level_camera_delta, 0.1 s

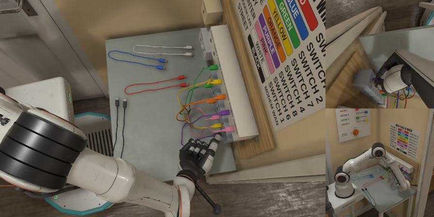R 185 808 161, 60 0 80, -12 99 9, 0, tips 19 53 177, 24 81 179, 9 64 88, -14 61 79, -31 59 72. Camera 920, -1 95 32, 100 1 0

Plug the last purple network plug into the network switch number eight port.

R500498501492500499500t504522492i502477491m500499501r500500499l500500500
